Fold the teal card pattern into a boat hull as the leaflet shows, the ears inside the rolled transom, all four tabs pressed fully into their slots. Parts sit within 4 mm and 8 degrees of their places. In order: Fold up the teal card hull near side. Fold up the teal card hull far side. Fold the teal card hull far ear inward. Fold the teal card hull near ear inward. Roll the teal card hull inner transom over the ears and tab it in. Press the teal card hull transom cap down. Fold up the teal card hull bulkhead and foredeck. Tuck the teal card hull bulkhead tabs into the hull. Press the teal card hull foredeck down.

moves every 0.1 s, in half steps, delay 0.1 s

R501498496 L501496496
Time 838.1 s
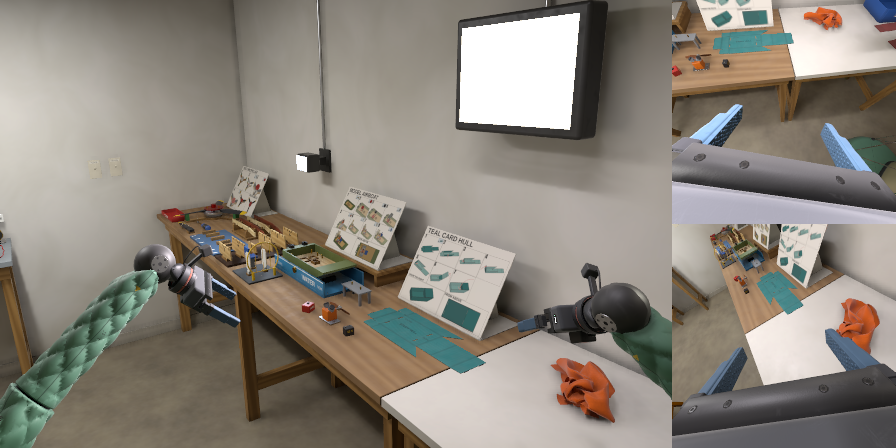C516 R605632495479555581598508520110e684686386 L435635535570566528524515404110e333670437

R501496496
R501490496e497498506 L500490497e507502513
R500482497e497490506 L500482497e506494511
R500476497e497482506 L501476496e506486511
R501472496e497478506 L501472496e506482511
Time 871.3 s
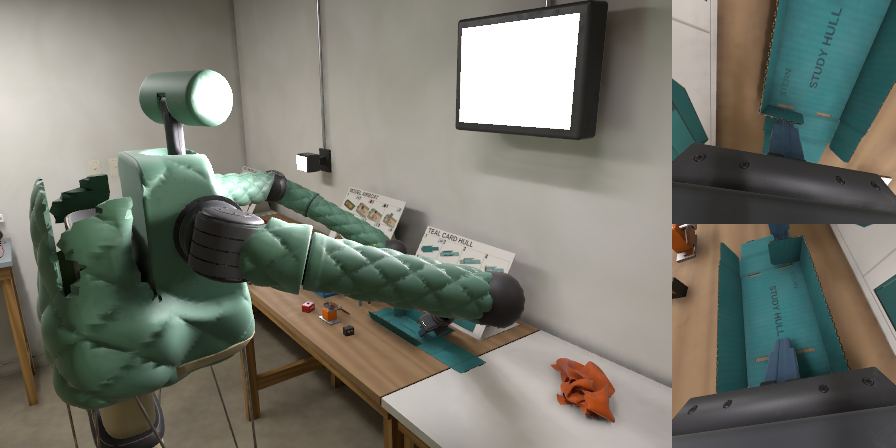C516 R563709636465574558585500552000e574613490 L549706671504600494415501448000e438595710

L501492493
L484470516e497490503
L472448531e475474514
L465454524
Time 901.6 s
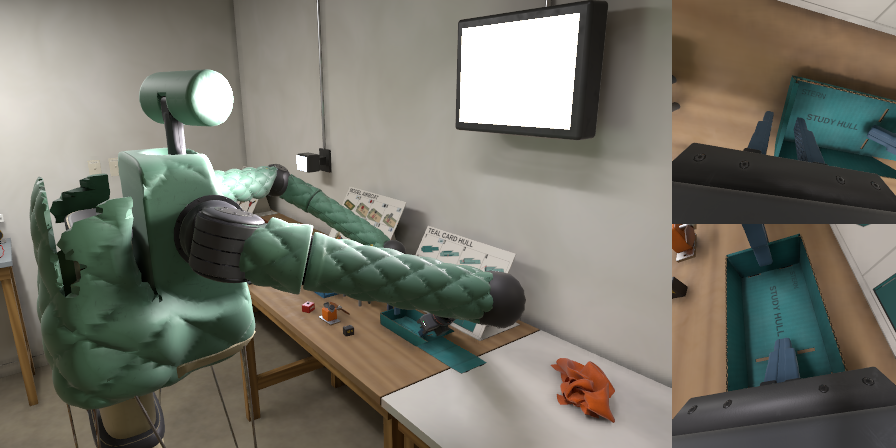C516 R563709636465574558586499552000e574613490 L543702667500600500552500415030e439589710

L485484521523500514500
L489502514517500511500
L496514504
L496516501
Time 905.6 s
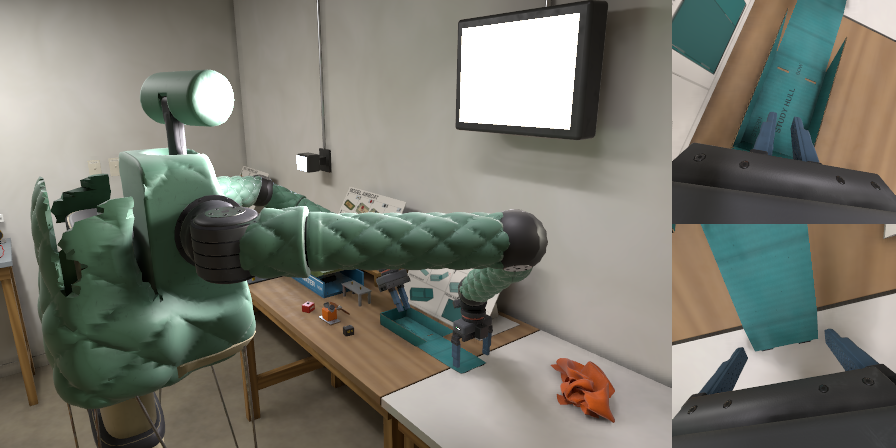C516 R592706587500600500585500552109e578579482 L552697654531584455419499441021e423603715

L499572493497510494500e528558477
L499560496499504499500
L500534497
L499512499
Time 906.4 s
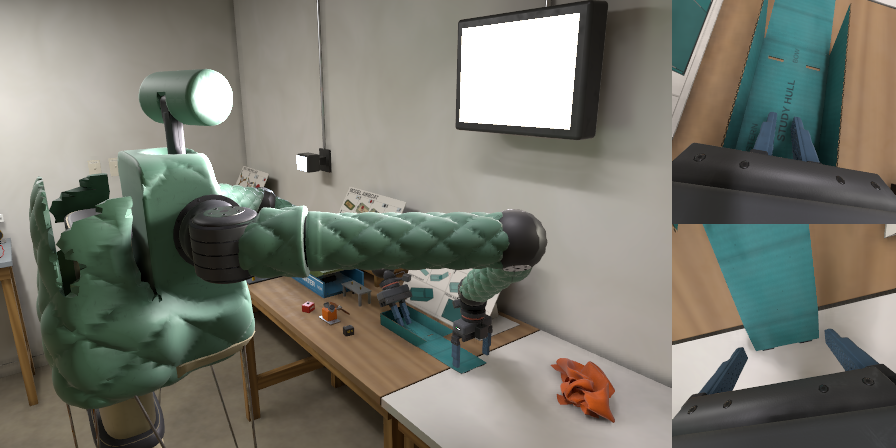C516 R591706587500600500585500552109e578579482 L552710653530581450415500448021e425611712

hold
R497498500
hold
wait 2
R501514496
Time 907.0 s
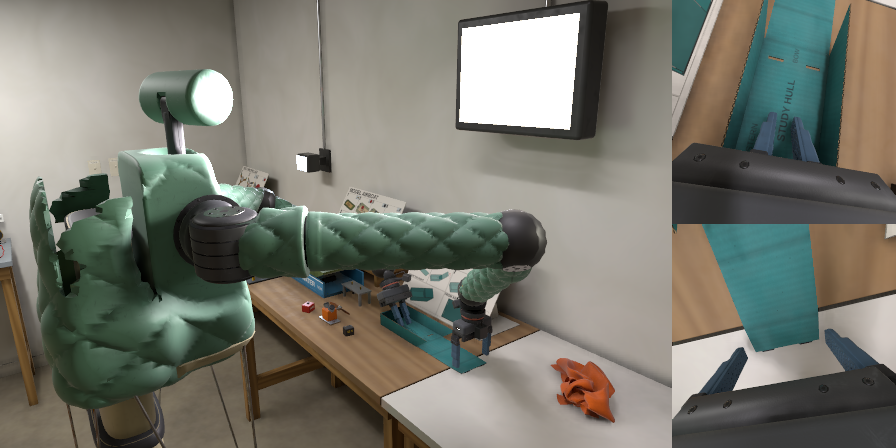C516 R591706587500600500585500552109e578580482 L552710653530581450415500448021e425611712

R503530494
R501528496
R499516499
hold
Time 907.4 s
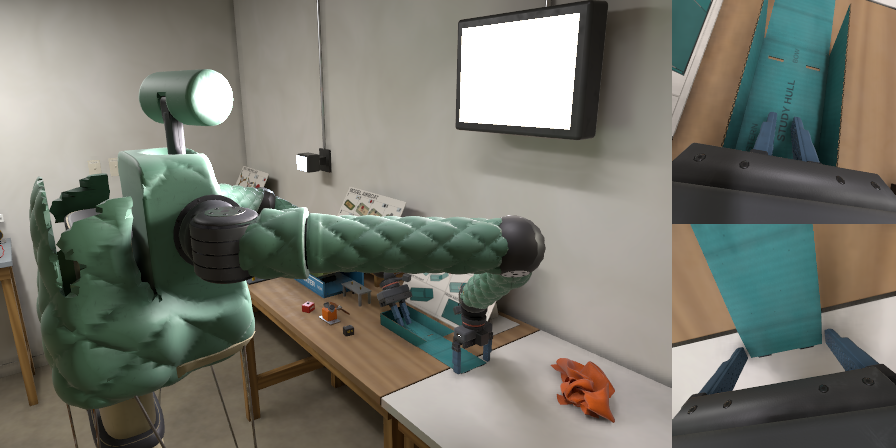C516 R592711587500600500585500552109e578583483 L552710653530581450415500448021e425611712

hold
R499502499500500500495
hold
hold
R497502497500500500495
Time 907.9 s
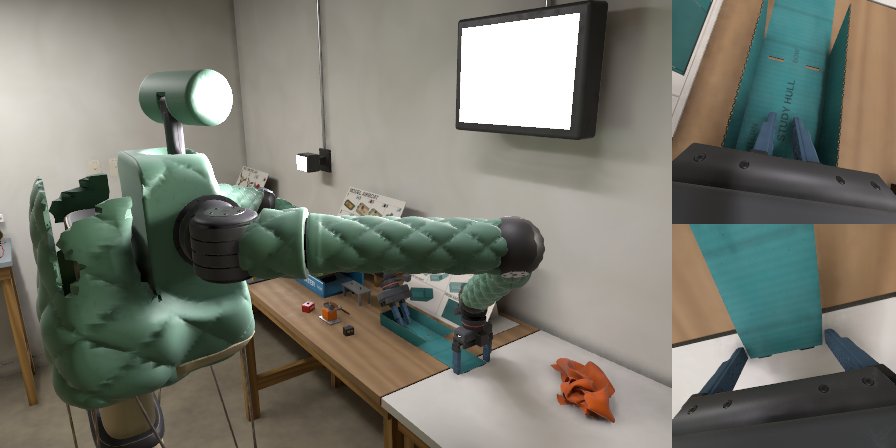C516 R592711587500600500585500552104e578583483 L552710653530581450415500448021e425611712

hold
R497502497500500500495
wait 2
R499502499501500501500
R499496499510500504500
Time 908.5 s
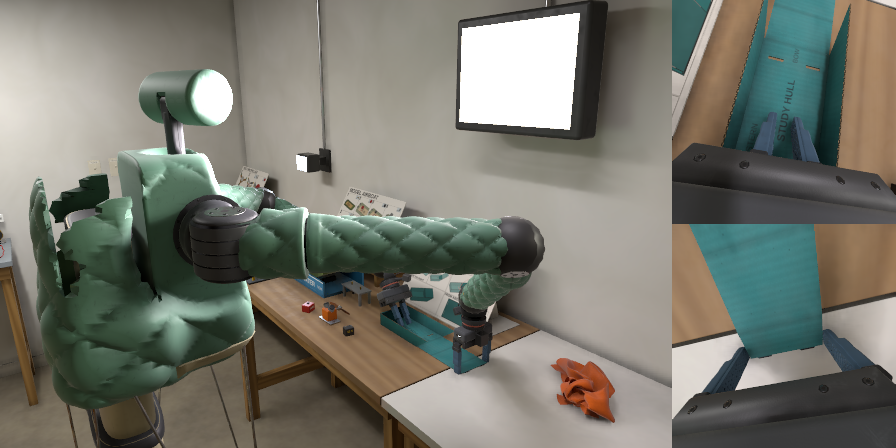C516 R592711587500600500585500552103e578583483 L552710653530581450415500448021e425611712

R499492499520500511500
R499488499524500515500
R499488499524500515500
R497490500516500510500 L497508497
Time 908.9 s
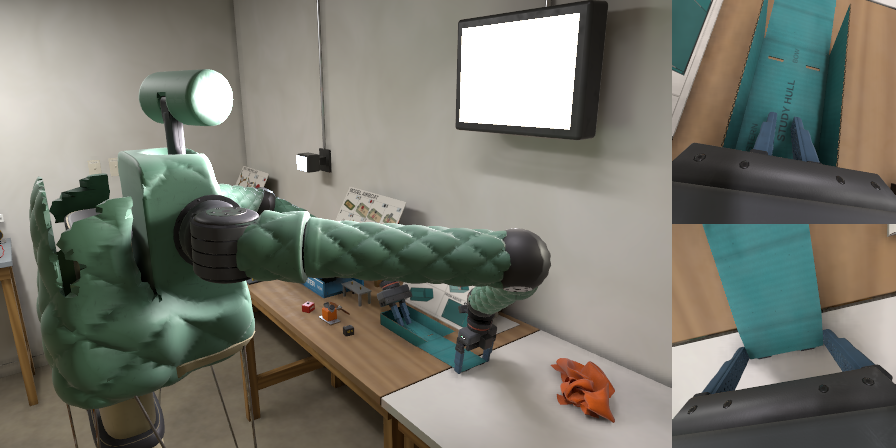C516 R592710587491598515585500552103e578587475 L552710653530581450415500448021e425611712

R496490501504500501500
R494488506489500492500
R492488509477500486500
R490484513473500482500e504466583
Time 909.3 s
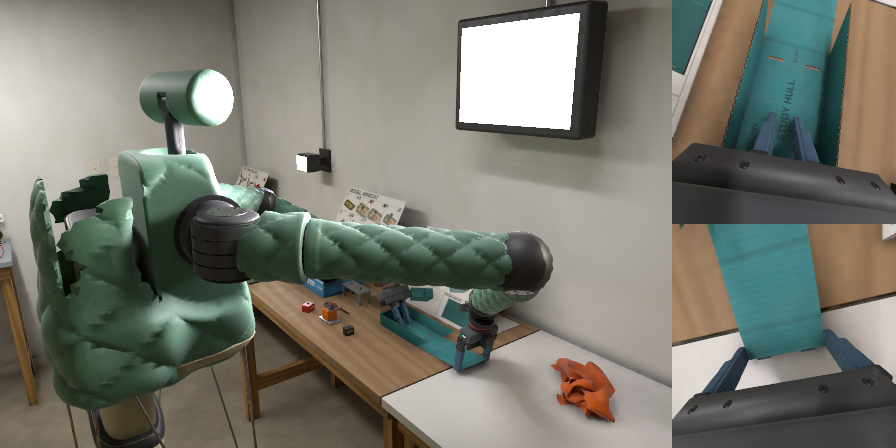C516 R592709587494599510585500552103e578585476 L552710653530582451415500448021e425610712

R489486511474500483510e502472583
R492488511484500490500 L499508496
hold
hold
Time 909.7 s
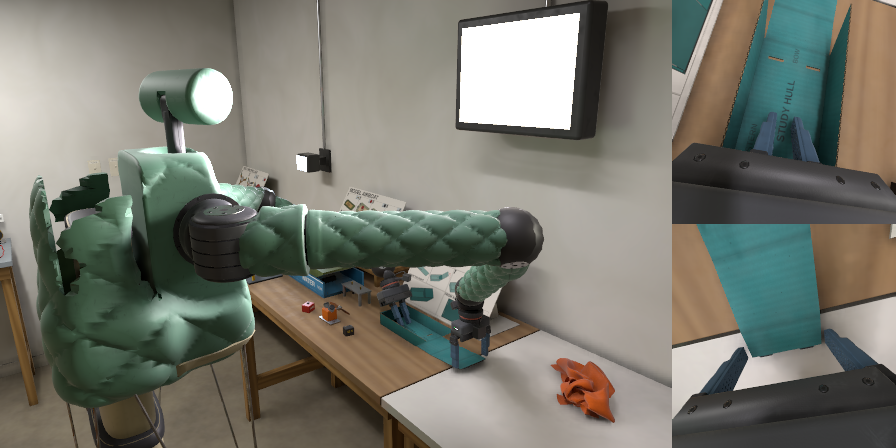C516 R591707589502600497586500552110e578579486 L552710653530582451415500448021e425610712

R500500494
R504514487504500501500
R507528484506500503500
R506522489
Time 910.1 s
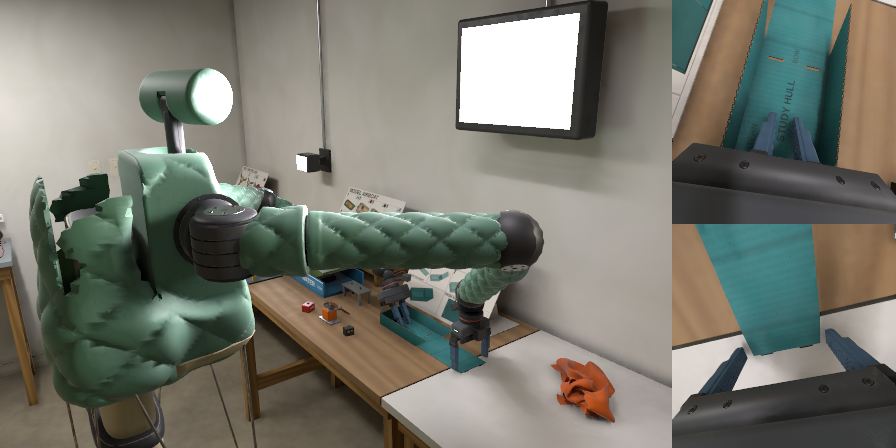C516 R591709588501600499585500552110e578581485 L552710653530582451415500448021e425610712

R501506493501500501500
hold
R499498499500500500495
hold
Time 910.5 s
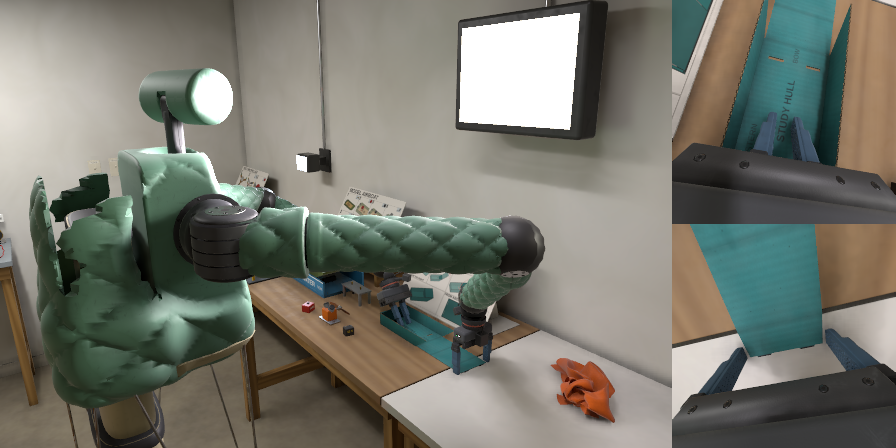C516 R592711587500600500585500552110e578583483 L552710653530582451415500448021e425610712

hold
R500498497500500500495
hold
R500498497500500500495
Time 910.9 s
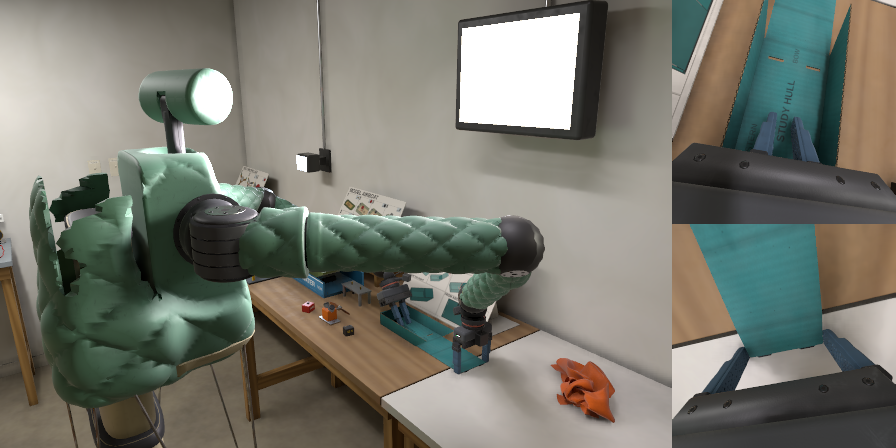C516 R592711587500600500585500552103e578583483 L552710653530582451415500448021e425610712

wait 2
R499496499
R497490500493500496500
R496482504486500492500
R492480509479500487500e497498559
R492484511474500483500e496516564
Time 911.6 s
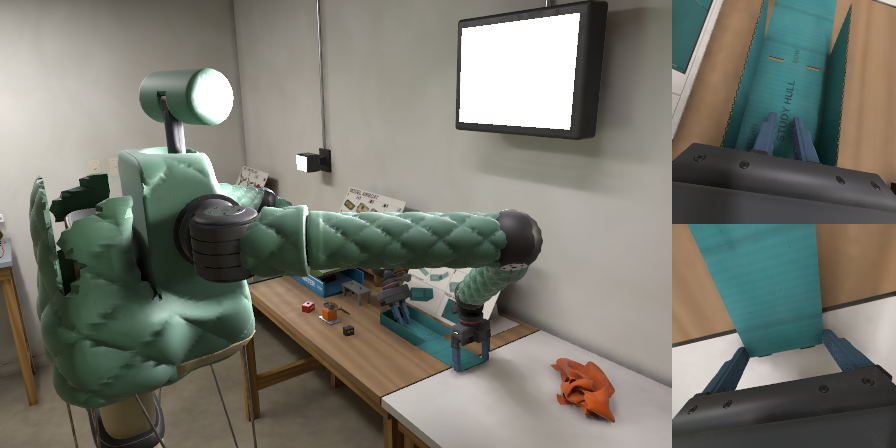C516 R592709587507599489586500552103e578580490 L552710653530582451415500448021e425610712

R490488513474498483500
R489488514476498485500
R487486516476500485500e489516576
R487490516474500483500e487536569
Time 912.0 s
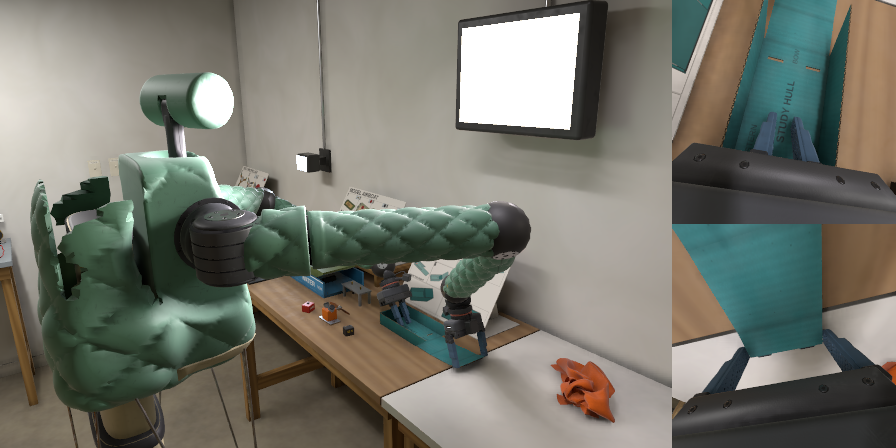C516 R591707588519593468586500552103e577580503 L552710653530582451415500448021e425610712

R486492514473500485500e485534575
R492496509472500483495e482526581
R494494506479500485500e483520565
Re490518535
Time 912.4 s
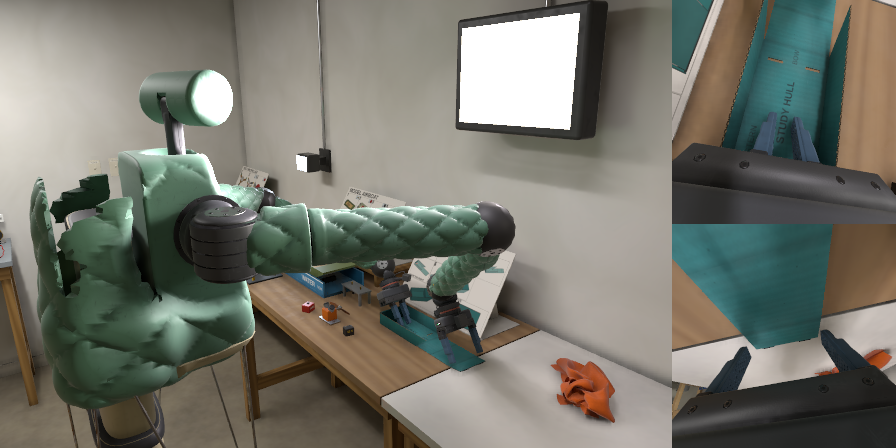C516 R589706591529583452586500552093e574583516 L552710653530582451415500448021e425610712

hold
hold
hold
hold
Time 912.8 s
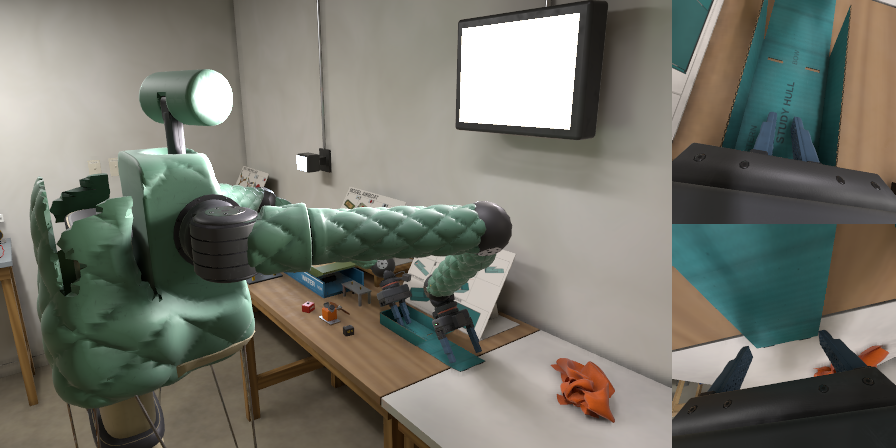C516 R589706591530582451586500552093e574583516 L552710653530582451415500448021e425610712

L499496499500500500500
hold
hold
R499496496
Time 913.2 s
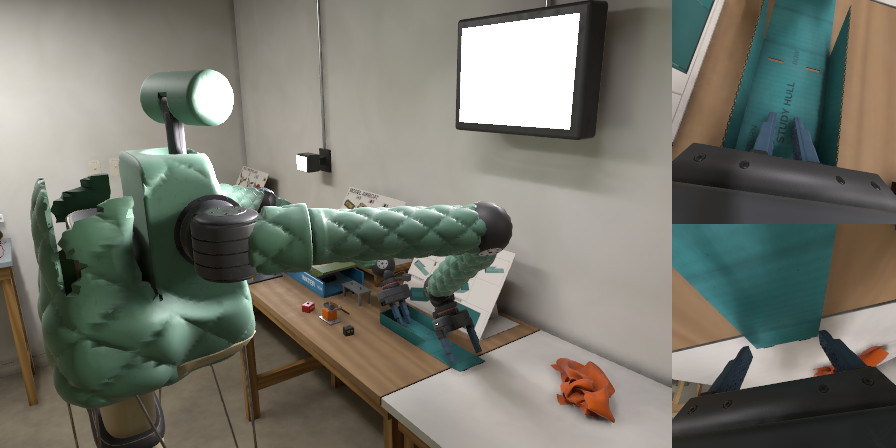C516 R589706591530582451586500552093e574583516 L552710653530582451415500448021e425610712

L499498496
R499496496500500500517 L497500494
L493504493
R500500497504500501500 L493508493
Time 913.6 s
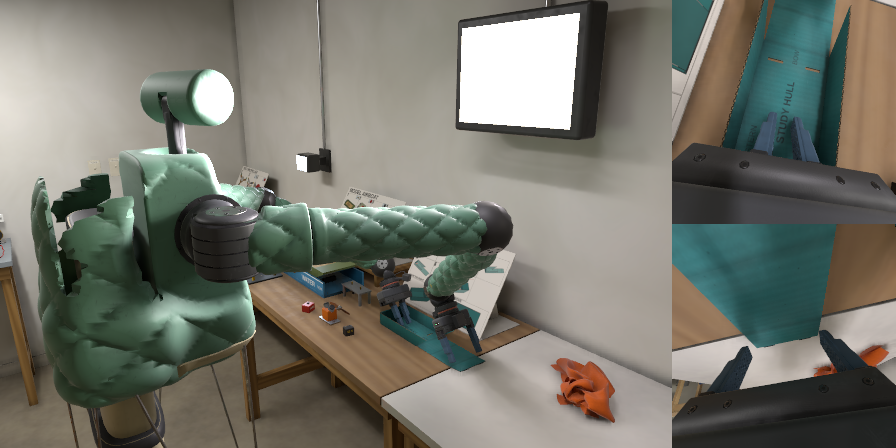C516 R589706591530582451586500552110e574583516 L552710653530582451415500448021e424610712

R501504493516500510500 L494508494501500501500
R506506489524500515500 L494508494
R508506486528500517500 L496508493
R504504487528500517500
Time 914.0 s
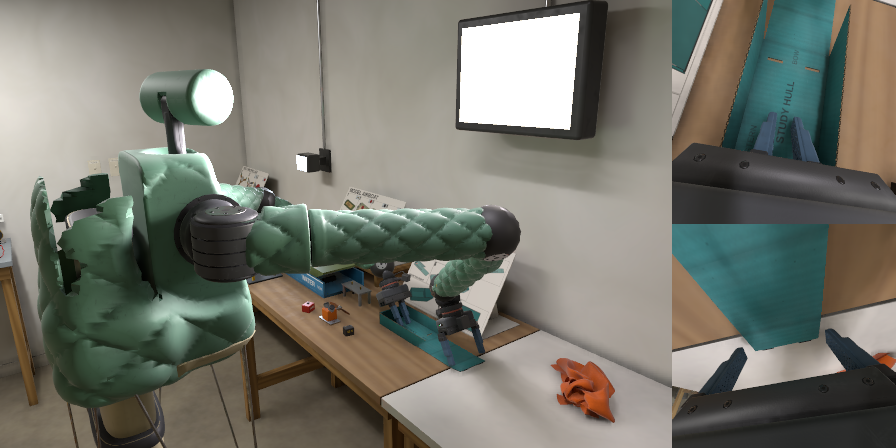C516 R590707590522591464585500552110e577584504 L552710653531582451415501448021e424610712

R506504489528500517500
R504504490528500517500
R503504489527500518500
R503504489527500518500
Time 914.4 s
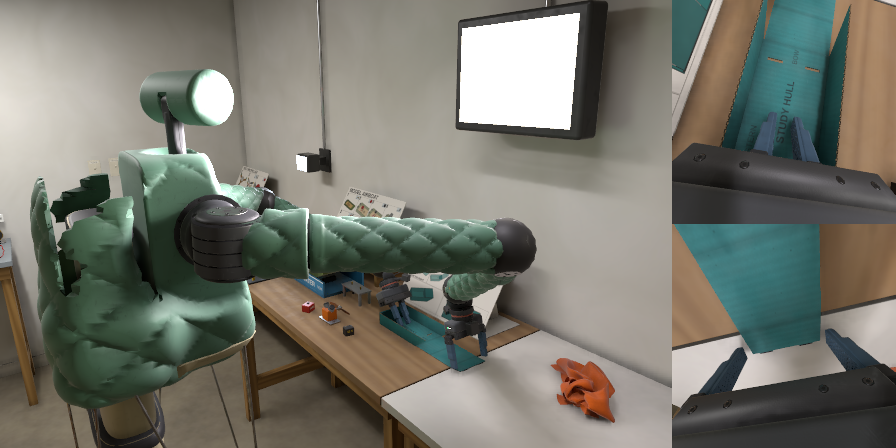C516 R591708588510598484586500552110e578587488 L552710653531582451415501448021e424610712

R504504490528500517500
R504506490524500515500
R501512493514500508500
R499514499
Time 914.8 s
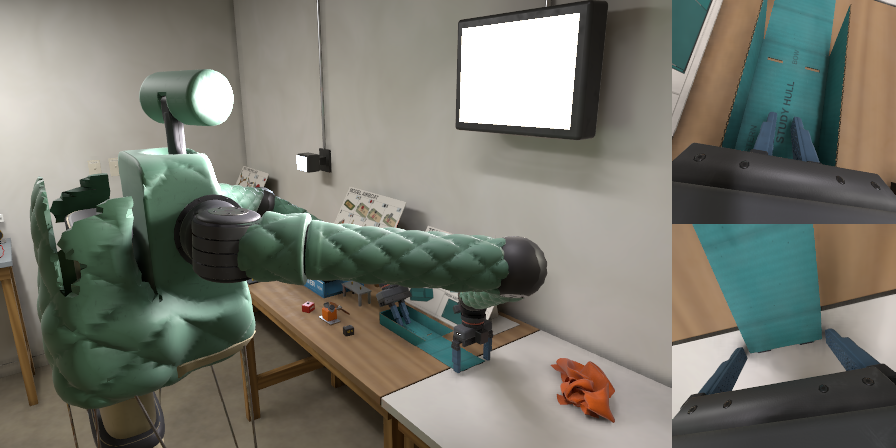C516 R592710586500600500585500552110e577592477 L552710653530582451415501448021e424610712

hold
R497502500500500500495
hold
R499502499
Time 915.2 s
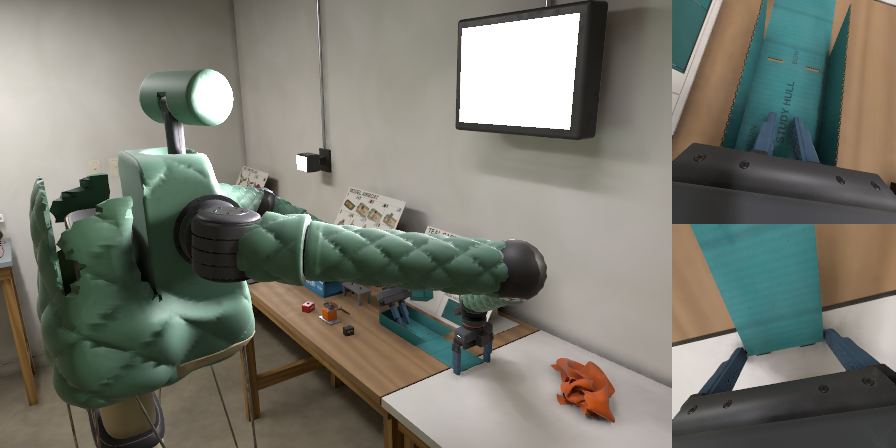C516 R592711586500600500585500552110e577593477 L552710653530582451415501448021e424610712

hold
R499502499500500500495
hold
R499502499500500500495
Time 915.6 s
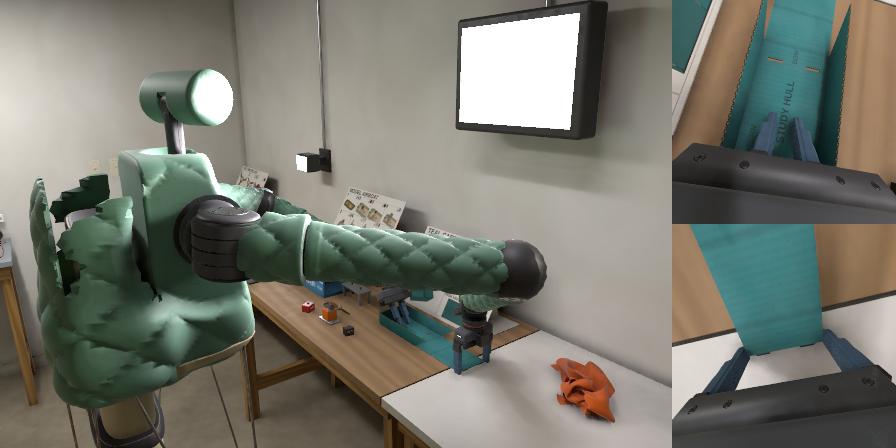C516 R592711586500600500585500552102e577593477 L552710653530582451415501448021e424610712

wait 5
R499498499 L496512496
R499496499499500499500 L496514496
R499492499491500494500e502494533
R499490499484500490500e502486547
R497488500482498487500e502488558
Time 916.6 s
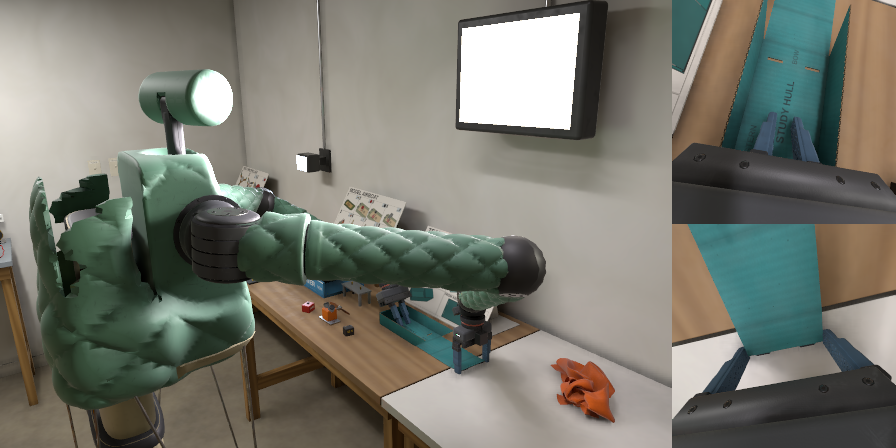C516 R592711586503600496586500552102e578591479 L552710653530582451415500448021e424611712

R499488501482498487500
R499490501483498489500 L496514496
R499488501484498490500
R497488500483498489500
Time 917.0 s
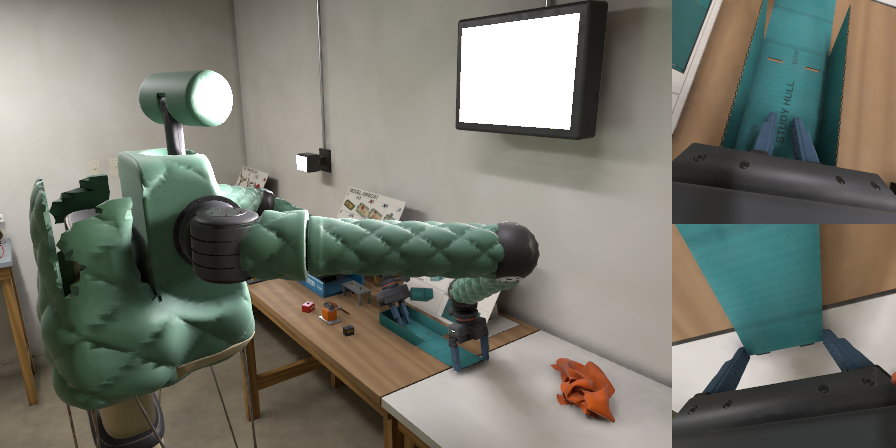C516 R592709586512597480586500552102e578587490 L552710653530581451415500448021e424611712

R496490501483498489500
R496488504480498489500
R494484506479498487500
R493484510484498490500
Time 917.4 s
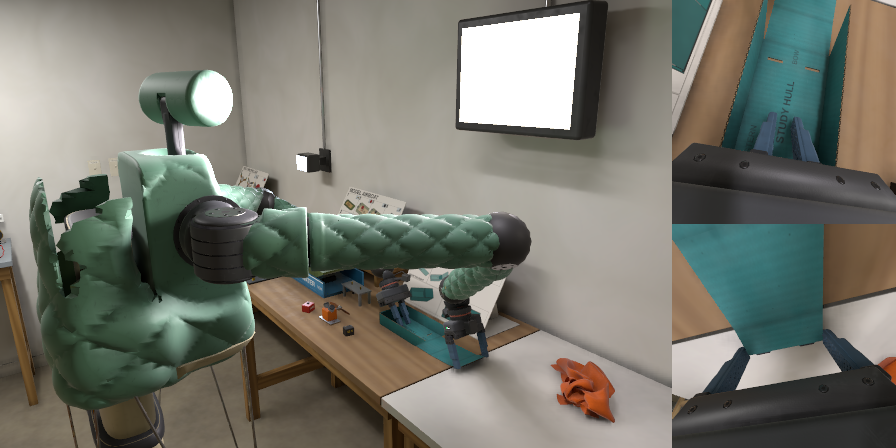C516 R592707586521591465586500552102e577584501 L552710653530582451415500448021e424611712

R490486513491498494500
R490486513493500496500
R490488513494500497500
R493492507497500497500
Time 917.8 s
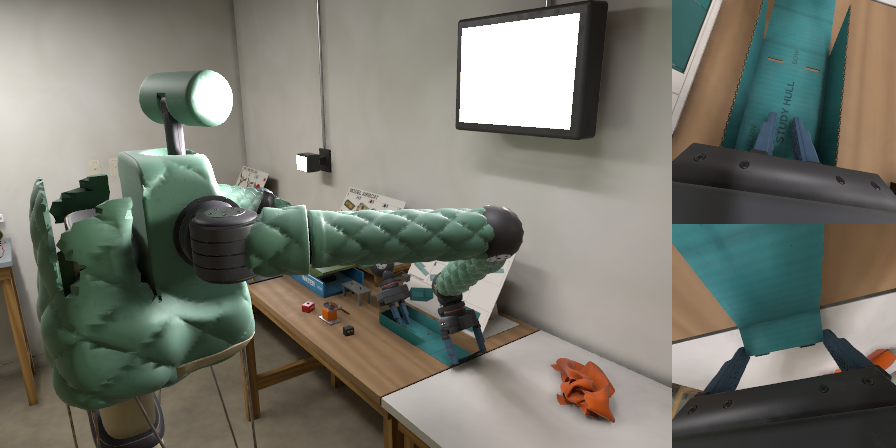C516 R590704589525588459586500552102e576583507 L552710653530582451415500448021e424611712

hold
hold
hold
hold
R493494507493498496500
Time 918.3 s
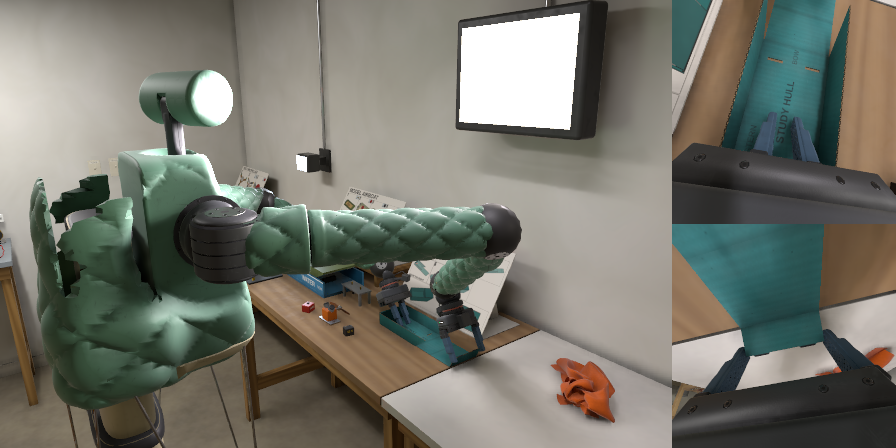C516 R590704589525587458586500552102e576583508 L552710653531581451415500448021e424611712

R489494514484498490500
R486496520476498485500
R485498521470498482500
R486504520470498482500
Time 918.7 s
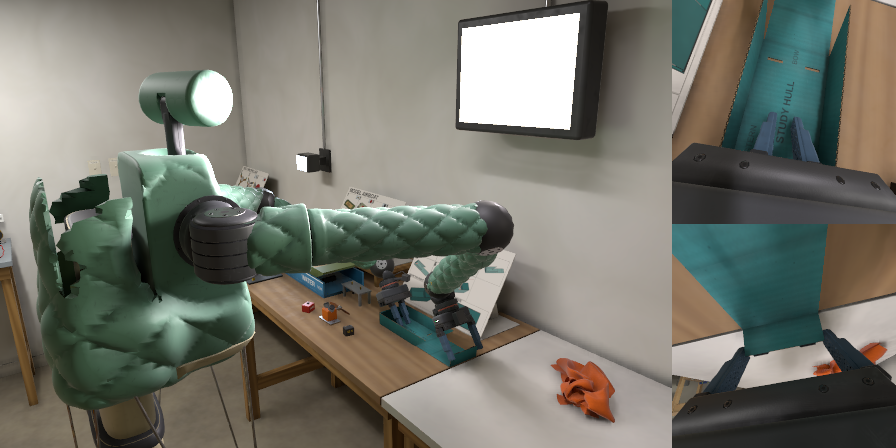C516 R588703592532578447586500552102e572583523 L552710653531581451415500448021e424611712

R487506516474500483500
R493506507484500490500
R499500499497498497500
R504488490510498507500
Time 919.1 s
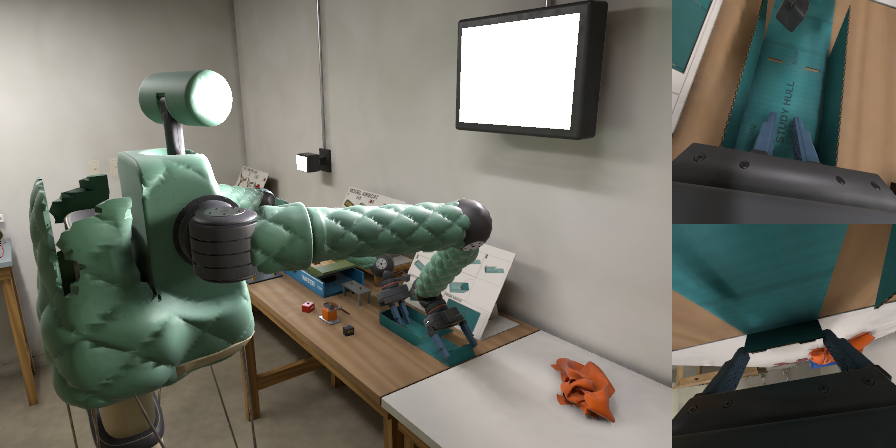C516 R586704596539565435586500552102e569586533 L552710653531581450415500448021e424611712

R504474487518498510500
R503466492516500510500
R499466499513500507500
R493462507510500507500e504482487
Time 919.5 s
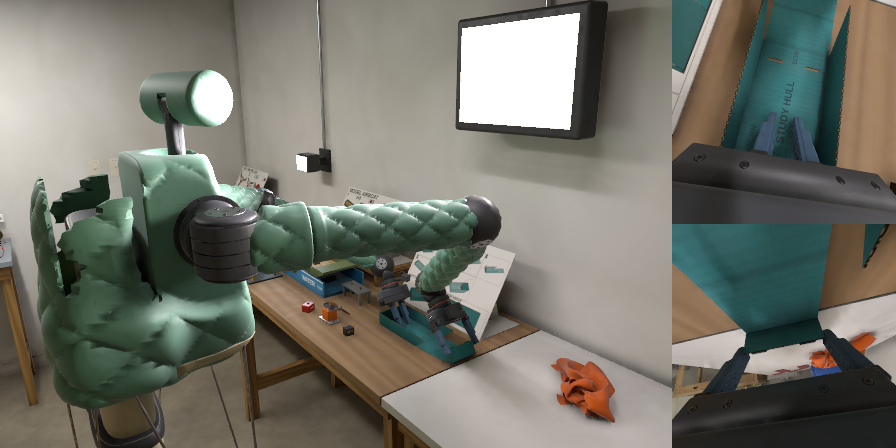C516 R587700594535574442585500552102e572582525 L552710653530582451415500448021e424611712

R490458513509500506500e501482496
R489458514509500506500e503484494
R490462510513500507500
R499486499517500511500
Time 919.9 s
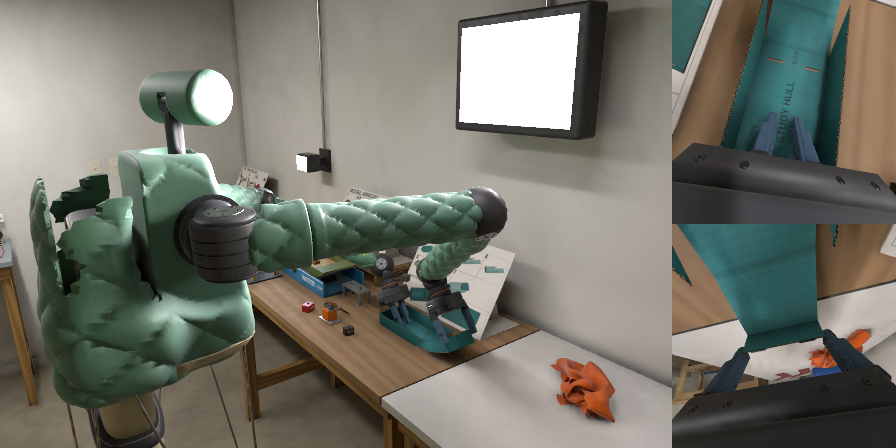C516 R586692597532579447585500552102e573576521 L552710653531581451415500448021e424611712

R507514484521500513500
R511526477523500514500
R511526477524500515505
R511526477524500515500
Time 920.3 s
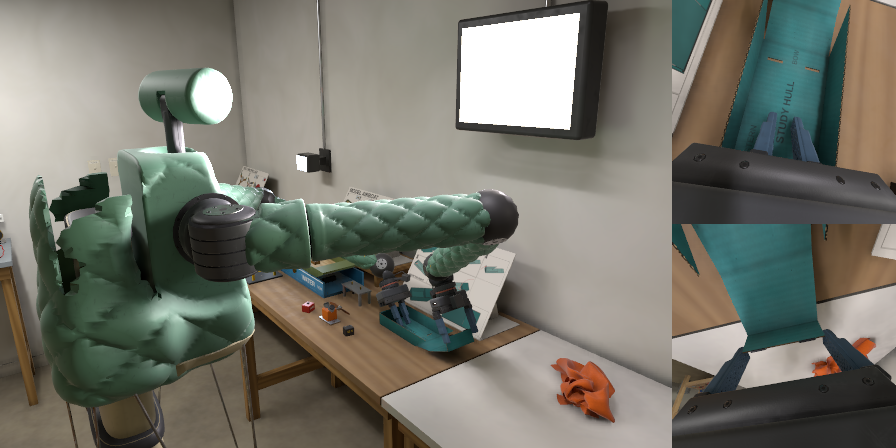C516 R587694595523589462585500552102e577578505 L552710653530581451415500448021e424610712

R510524479521500513510
R506512486513500507500
hold
hold
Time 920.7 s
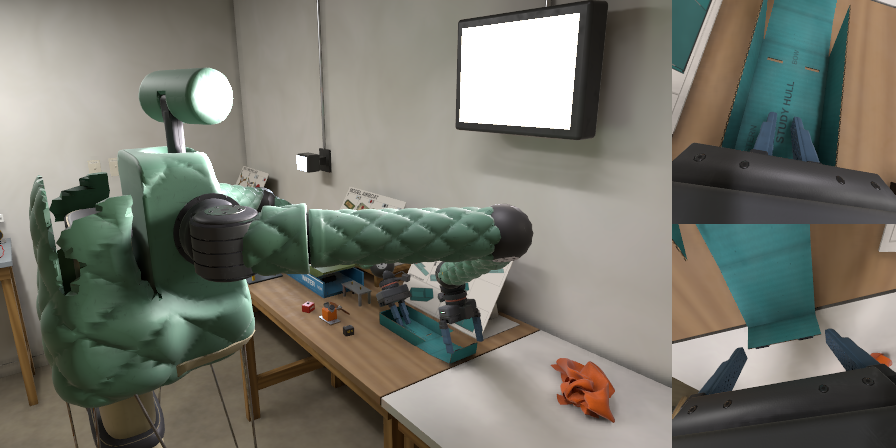C516 R588698592516595474585500552110e578580497 L551710653530581451415500448021e424610712

hold
hold
hold
R501500496
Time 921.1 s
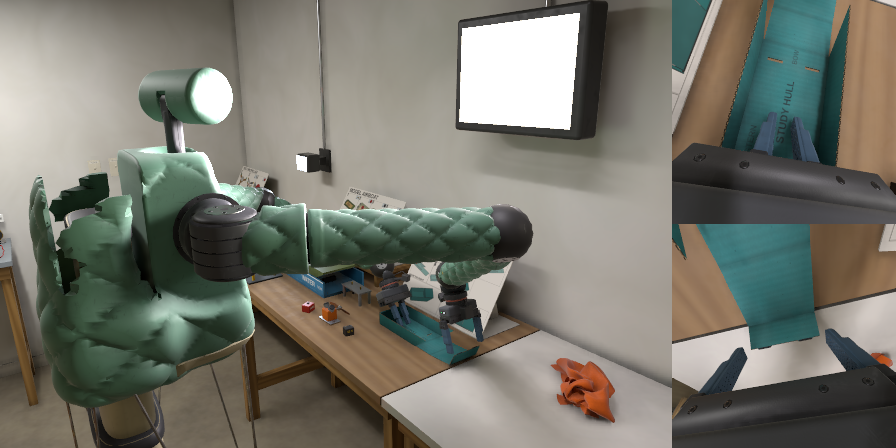C516 R588698592517595474585500552110e578580497 L551710653530581451415500448021e424610712

hold
hold
R500498497
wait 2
R496516501504500504500
R494532506509500506500
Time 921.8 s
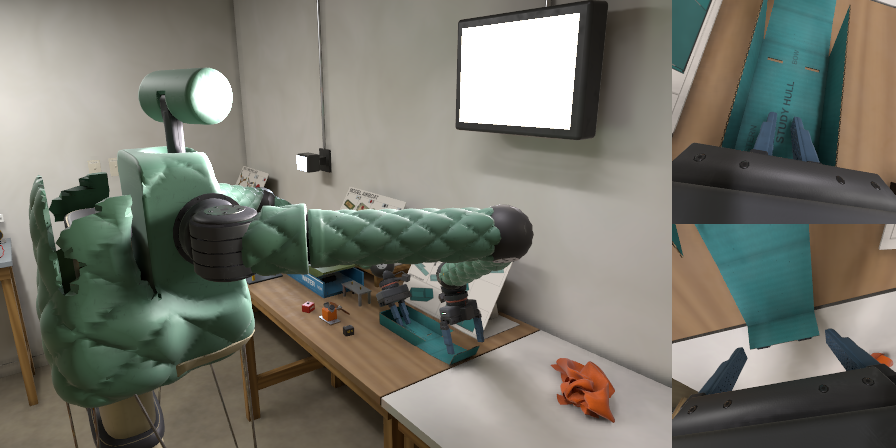C516 R589698592516595474585500552110e578582496 L551710653530581451415500448021e424610712

R494538506511500506500
R494536509511500506500
R493536507510500507500
R493532507510500507500
